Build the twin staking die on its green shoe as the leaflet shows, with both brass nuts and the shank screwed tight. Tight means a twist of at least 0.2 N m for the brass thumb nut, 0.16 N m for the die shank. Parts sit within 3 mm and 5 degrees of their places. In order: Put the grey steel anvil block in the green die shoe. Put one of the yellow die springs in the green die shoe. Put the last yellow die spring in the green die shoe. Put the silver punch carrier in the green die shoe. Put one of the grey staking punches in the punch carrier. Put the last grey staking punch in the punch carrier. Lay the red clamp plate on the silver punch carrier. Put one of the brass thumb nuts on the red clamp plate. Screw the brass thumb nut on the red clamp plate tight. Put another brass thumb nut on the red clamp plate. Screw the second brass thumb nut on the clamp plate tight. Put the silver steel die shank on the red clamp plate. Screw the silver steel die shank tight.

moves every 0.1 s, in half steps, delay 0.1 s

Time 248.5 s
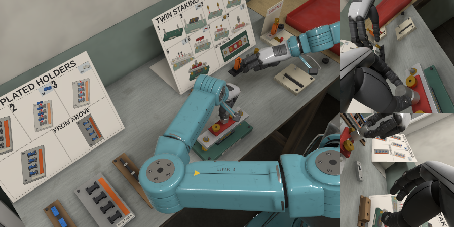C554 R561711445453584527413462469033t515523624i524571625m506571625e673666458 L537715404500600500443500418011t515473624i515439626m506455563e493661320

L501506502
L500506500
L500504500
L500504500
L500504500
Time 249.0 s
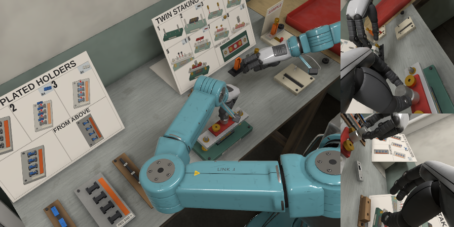C554 R561711445453584527413462469033t515523624i524571625m506571625e673666458 L537716404500600500443500418011t515473624i515439626m506455563e493662320

L500506500
L500506500
L500506500t503481494
L500504500
L500504500
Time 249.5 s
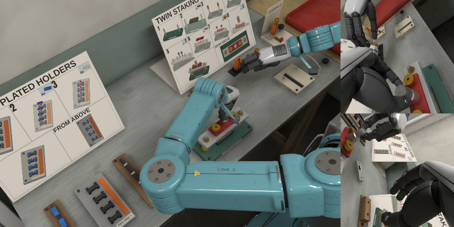C554 R561711445453584527413462469033t515523624i524571625m506571625e673666458 L537718404500600500443500418011t515473624i515439626m506455563e493663321

hold
L500500500
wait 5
Lt501489498i502510497
Lt501497499i501503499m500500501
Lt500504500i500496500m500500502
L500500500t500504500i500496500m500500503
Lm500500503
hold
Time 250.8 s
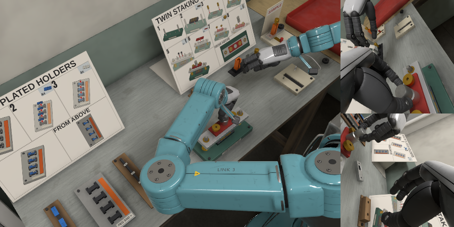C554 R561711445453584527413462469033t515523624i524571625m506571625e673666458 L537718404500600500443500418016t515476624i516435626m506455565e493663321

Lm500500502
Lt500499500i500501500
Lt500494499i500506499m500500502
Lt501489498i501511498
Lt501486497i501514497
Lt498488498i502512497
Lm500500501
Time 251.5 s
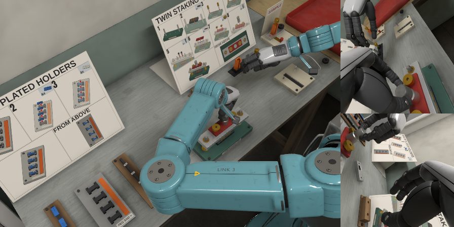C554 R561711445453584527413462469033t515523624i524571625m506571625e673666458 L537718404500600500443500418011t515473624i515439626m507455568e493663321

Lt497488498i504512497
Lt497487497i504512496
L500500500t496486497i504513496
Lt497485497i503513496
Lt498485498i502513496
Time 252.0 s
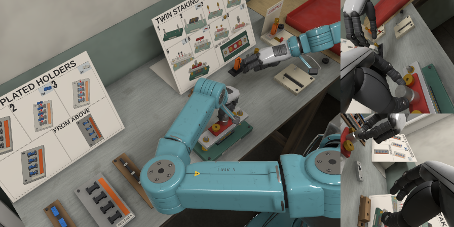C554 R561711445453584527413462469033t515523624i524571625m506571625e673666458 L537718404500600500443500418010t509472624i521440626m507455569e493663321

Lt500485498i501514496
Lt502485498
Lt497497500i504502500
Lt496500500i505498500
Lt497501500i504497500
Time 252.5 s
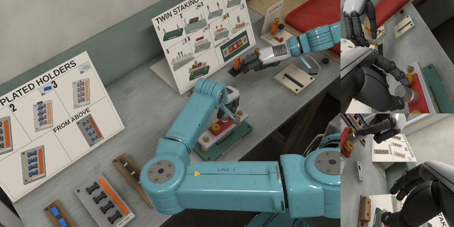C554 R561711445453584527413462469033t515523624i524571625m506571625e673666458 L537718404500600500443500418004t502469625i528444626m507455569e493663320

Lt501504500i499495500
Lt508507500i493493500
Lt513507500i487493500
Lt513505500i487495500
Lt509499499i492501499
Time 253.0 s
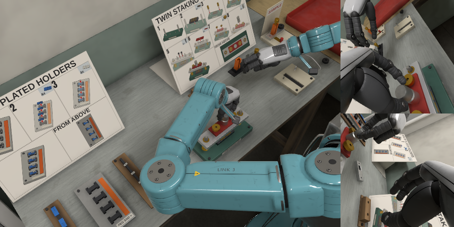C554 R561711445453584527413462469033t515523624i524571625m506571625e673666458 L537718404500600500443500418015t509475625i521435626m507455569e493663321

Lt504492498i497508498
Lt502487498i501513498
Lt499487498i502513498
Lt498488498i502512497
Li503512496
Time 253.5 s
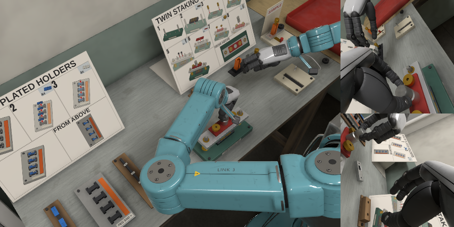C554 R561711445453584527413462469033t515523624i524571625m506571625e673666458 L537718404500600500443500418011t515473625i516439626m507455569e493663321

Lt497487497i503512496
Lt497486497i504512496
Lt497485497i503513496
Lt498485498i503513497
Lt499484498i501514497
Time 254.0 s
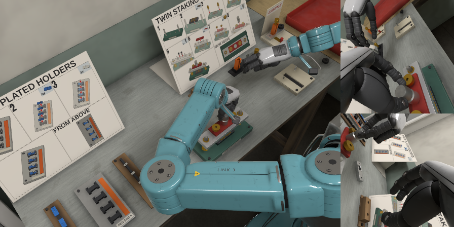C554 R561711445453584527413462469033t515523624i524571625m506571625e673666458 L537718404500600500443500418009t508472624i522441626m507455569e493663320

Li500513496
Lt497496500i503502500
Lt496499500i504499500
Lt496500500i505497500
Lt499502499i501496499
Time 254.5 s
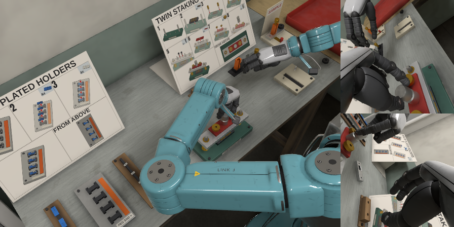C554 R561711445453584527413462469033t515523624i524571625m506571625e673666458 L537718404500600500443500418005t500469625i529443626m507455569e493663320

Lt505506500i495494500
Lt512508500i489493500
Lt514507500i487494500
Lt511502499i490499499
Lt506495499i495506499
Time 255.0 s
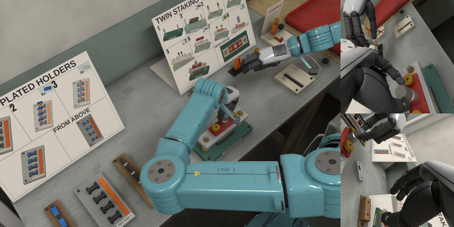C554 R561711445453584527413462469033t515523624i524571625m506571625e673666458 L537718404500600500443500418016t512476625i519435626m507455569e493663321

Lt503488498i500512498
Lt501486498i501513498
Lt498488498i502512497
Li503512497
Lt497488497i504512496
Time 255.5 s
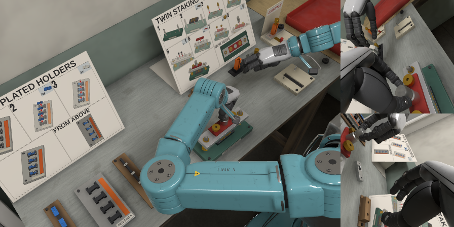C554 R561711445453584527413462469033t515523624i524571625m506571625e673666458 L537718404500600500443500418011t514473625i516439626m507455569e493663321

Lt497487497i504512496
Lt497486497i504513496
Lt497485498i503513496
Lt499484498i503513496
Lt500484498i500513496
